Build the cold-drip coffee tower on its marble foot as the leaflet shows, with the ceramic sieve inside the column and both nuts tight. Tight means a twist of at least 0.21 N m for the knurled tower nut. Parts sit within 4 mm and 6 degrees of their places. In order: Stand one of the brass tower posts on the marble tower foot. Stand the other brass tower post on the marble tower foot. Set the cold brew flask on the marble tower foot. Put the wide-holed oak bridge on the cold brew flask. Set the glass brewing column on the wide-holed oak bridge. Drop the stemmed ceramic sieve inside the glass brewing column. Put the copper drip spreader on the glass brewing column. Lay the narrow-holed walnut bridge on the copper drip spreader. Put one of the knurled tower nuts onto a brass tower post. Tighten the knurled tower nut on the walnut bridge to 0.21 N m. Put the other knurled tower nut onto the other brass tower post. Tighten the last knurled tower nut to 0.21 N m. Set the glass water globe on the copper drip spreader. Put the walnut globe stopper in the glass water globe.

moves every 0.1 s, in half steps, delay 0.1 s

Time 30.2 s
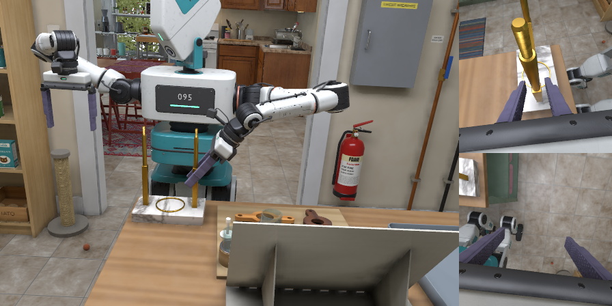C521 R376601539500600500400500505128e334547601 L473628507439579500501500600040e582565540

hold
hold
L513482502
L529464500
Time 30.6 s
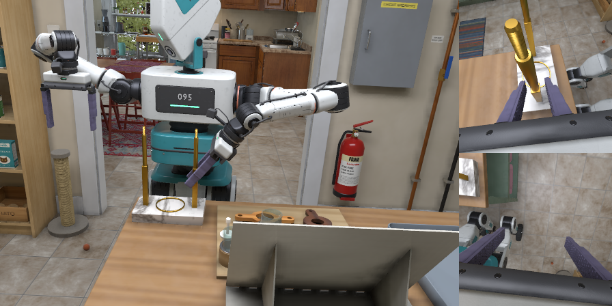C521 R376601539500600500400500505128e334547601 L474626507439579500501500600040e582565541

L536454499
L538454500501500498500
L536462499500506491500
L537476496500512482500
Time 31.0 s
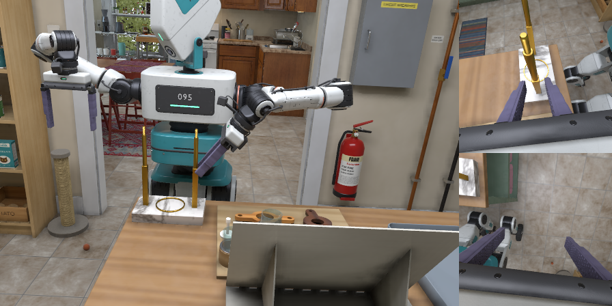C521 R376601539500600500400500505128e334547601 L481617507440580501501500600040e586564546

L545486488499516475500e482472487
L560492482499516471500e478470485
L573494473498516468500e481472489
L583494466496518467500e483476490
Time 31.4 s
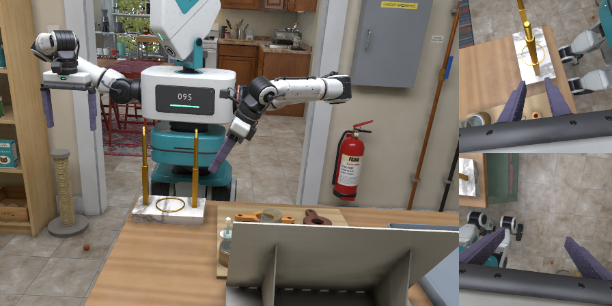C521 R376601539500600500400500505128e334547601 L493614504457590505512500599040e584559544

L591494462494518466500e486482491
L595496459494518466540e489484495
L597498455491520467500e489486495
L595498450491520469500e491490496
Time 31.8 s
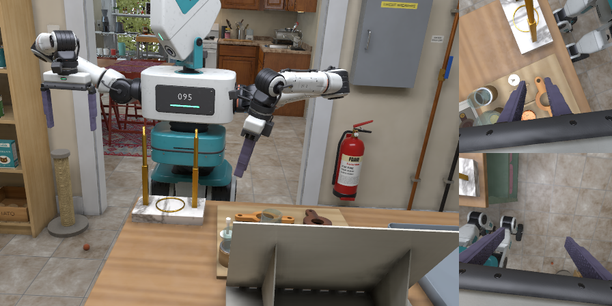C521 R376601539500600500400500505128e334547601 L513613495480598506526500596040e581555543

L593500449491520469500e492492494
L588502447488520470500e492492494
L582506444485522471500e494494495
L576510443485522471500
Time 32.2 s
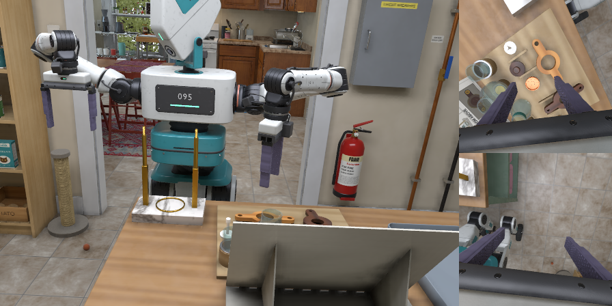C521 R376601539500600500400500505128e334547601 L535613482505600498543500590080e579553542

L568512442484522473500
L561516438484522473500
L550520437482522473500
L539524437482522473500
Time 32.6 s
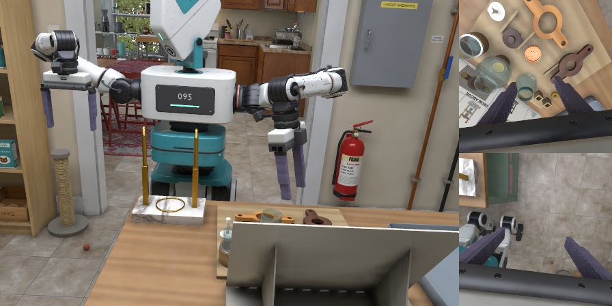C521 R376601539500600500400500505128e334547601 L548616469524596484558500582080e578554540

L529528439481522475500e492504489
L520532443480522477500
L514530458484516483500
L508528473490510493500
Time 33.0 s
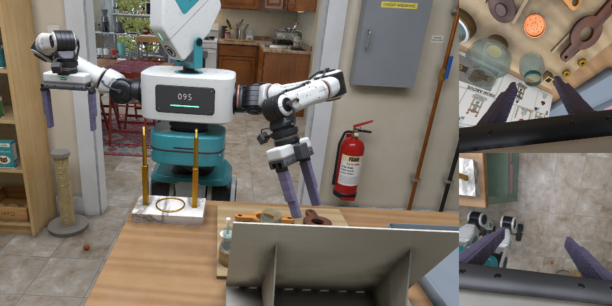C521 R376601539500600500400500505128e334547601 L553622458535589469568499573080e576555538

L504518487495506497500
hold
L500500500
hold
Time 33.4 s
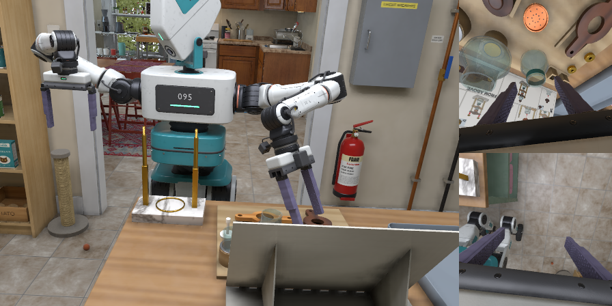C521 R376601539500600500400500505128e334547601 L554625456535587465571500571080e577557537

L501502498
L507512495
L511526490
L515534487
L516536485
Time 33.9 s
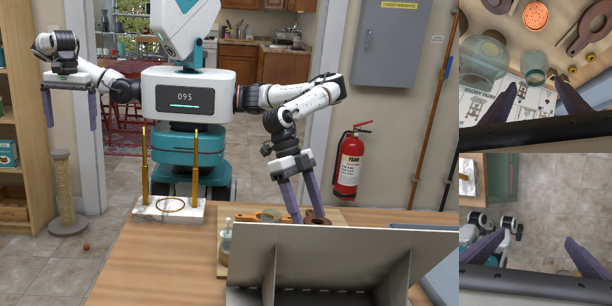C521 R376601539500600500400500505128e334547601 L556628454535587465571500571080e577560537

L515532487
L511528490
L505516494
hold
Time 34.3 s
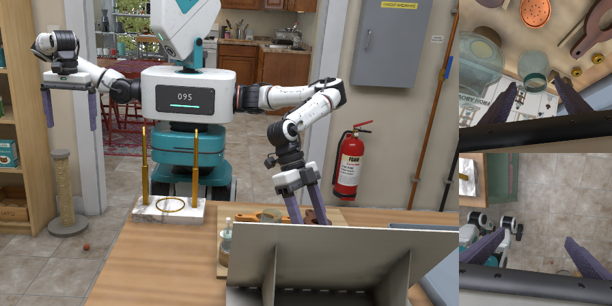C521 R376601539500600500400500505128e334547601 L559635451535587465571500571080e577562535

hold
L500500500500500500460
hold
hold
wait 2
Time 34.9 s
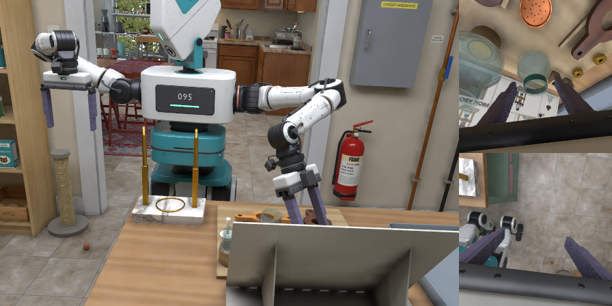C521 R376601539500600500400500505128e334547601 L559635451535587465571500571076e577562535

hold
hold
hold
hold
L500500500500500500490
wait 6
L500478500500502500500
L500452500500504500500e502478510
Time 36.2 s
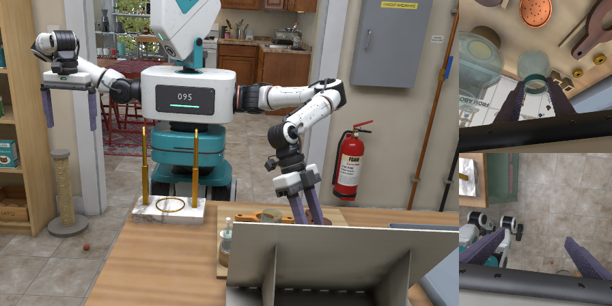C521 R376601539500600500400500505128e334547601 L559635451535587465571500571048e577562536

L499424506500512500500e509470522
L497406516500518500500e518470533
L487400527500516500500e517470535
L476404533500512500500e509468528
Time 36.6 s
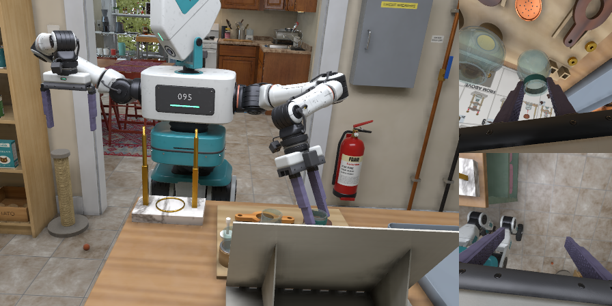C521 R376601539500600500400500505128e334547600 L558620453532587462576500564048e579557540

L456412537500510500500e497466516
L437422539500508500500e486464507
L420436537501506498500e474464494
L410450535501506498500e465464485
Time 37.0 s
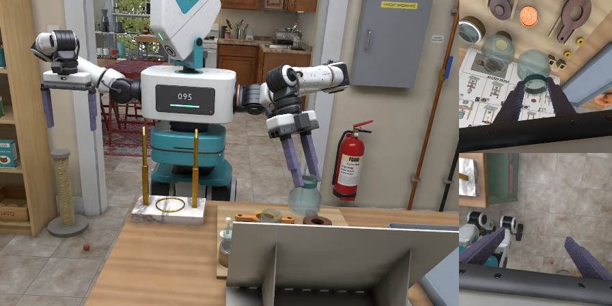C521 R376601539500600500400500505128e334547600 L549600461529587459582501558048e580549545

L404460529500508500500e459462483
L400464528501510503500e456464481
L398470527502512501500e452468479
L395474525500514500500e448468479
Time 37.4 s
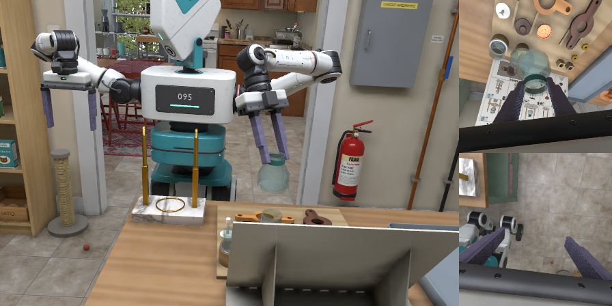C521 R376601539500600500400500505128e334546600 L526590469526587457586500552048e568540540

L395476525500516500500e446470483
L396478528500518500500e445472485
L395480530499520502500e447476486
L394482531499522502500e446478488
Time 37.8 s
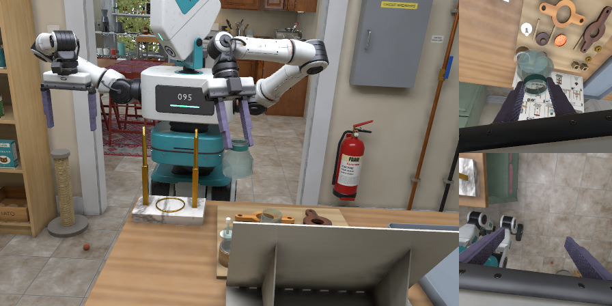C521 R376601539500600500400500505128e334547601 L505586475522587455591499542048e558535537

L397484535502526501500e447480490
L397486539502528501500e449482491
L400492547499530502500e454486494
L403502554499534502500e460490496
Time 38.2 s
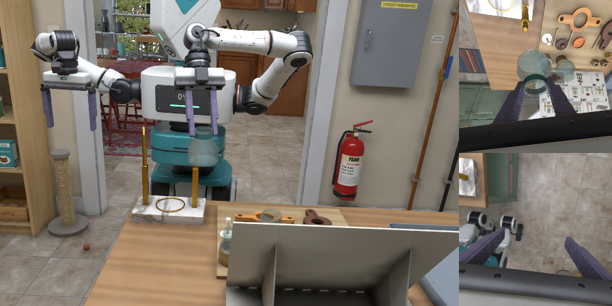C521 R376601539500600500400500505128e334546600 L482582483512587452597499524048e546530535

L415518561500536500500e471494495
L429536566502534501500e477500491
L451564561502524501500e485508489
L471586551502514501500e485516484
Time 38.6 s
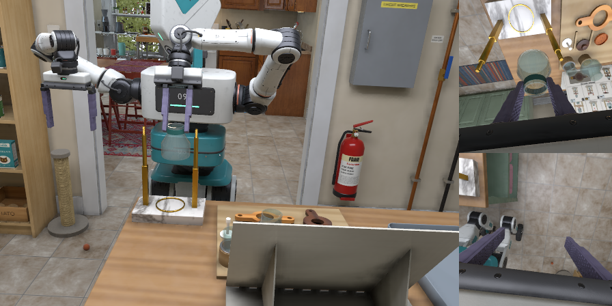C521 R376601539500600500400500505128e334546600 L463586496500587450600499498048e539528534

L486600538e484520479
L496602527500498500500e476522475
L501606516500492500500e468526474
L502602510502490501500e464528474
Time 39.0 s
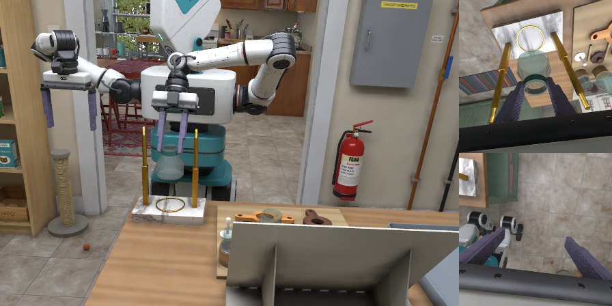C521 R376601539500600500400500505128e334547601 L459607505497587450600500493048e534532529

L502582505502492501500
L501556503500494500500
L501528503
hold
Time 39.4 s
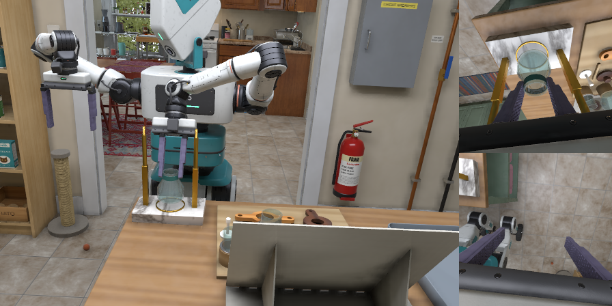C521 R376601539500600500400500505128e334547601 L460626506500587450600500500048e527538524

hold
hold
L498504499
L498510499
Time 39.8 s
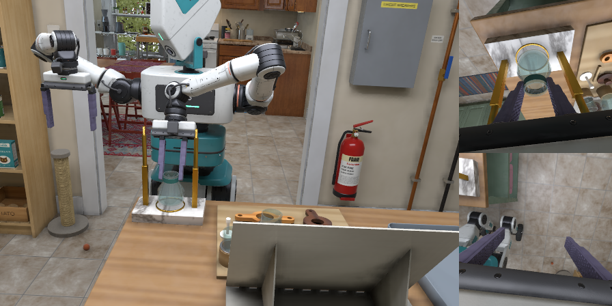C521 R376601539500600500400500505128e334547601 L460627507500587450600500500048e527538524

L498512499
L500512500
L500514500
L499514502
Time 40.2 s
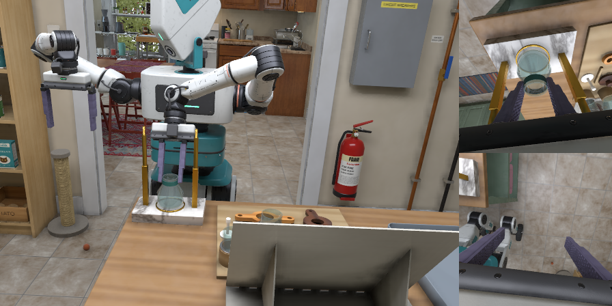C521 R376601539500600500400500505128e334547601 L459629506500587450600500500048e526540523

L499508502
hold
hold
L501500498500500500523
hold
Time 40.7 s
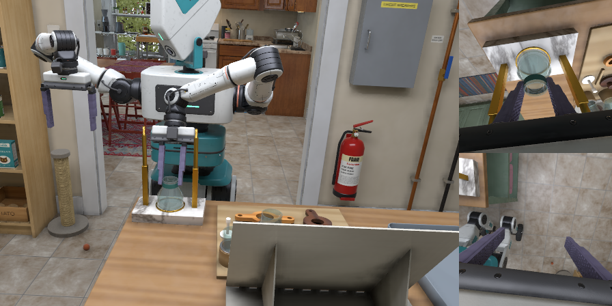C521 R376601539500600500400500505128e334547601 L459631507500587450600500500048e525540523

hold
hold
hold
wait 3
L499482511
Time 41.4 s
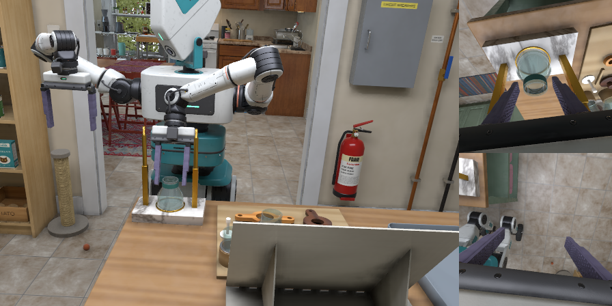C521 R376601539500600500400500505128e334547601 L459631506500587450600500500071e525540523

L500462522
L502456528504494500500
L505462527509488500500
L512472526514480502500
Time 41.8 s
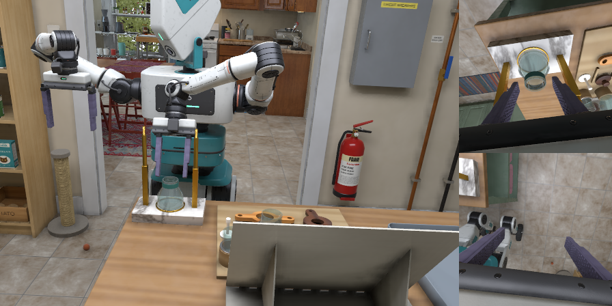C521 R376601539500600500400500505128e334547601 L460624511501587451600500501071e526537525

L524480529519474502500e518490509
L543486536522472504500
L557486543523472507500
L577486543523472509500
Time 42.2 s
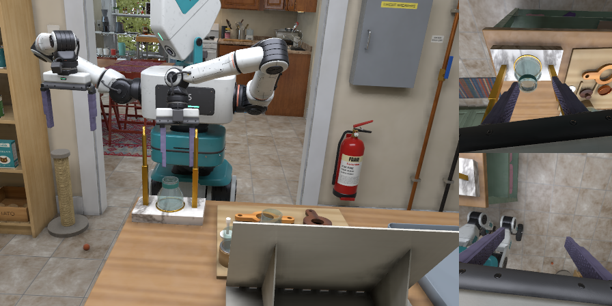C521 R376601539500600500400500505128e334547601 L465619517506593464598501519071e532535527

L591484541522474510500
L599486530517472510500e622518541
L600490514513468511538
L593496496507466508500
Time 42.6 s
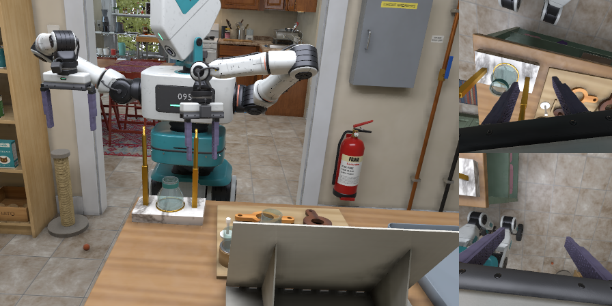C521 R376601539500600500400500505128e334547601 L484616525504598480592504540071e556539532

L586502479504464506500
L576510466502462505500
L572518457502462505500e559538539
L568526450499464506500e549538537
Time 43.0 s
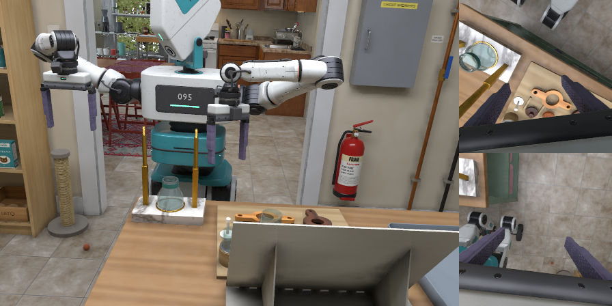C521 R376601539500600500400500505128e334547601 L503616522502599485577509563109e576548542

L568532446497464505500e543542531
L569542444499464506500e539546530
L571550445499464506500e536546531
L569556449499464506500e529544527
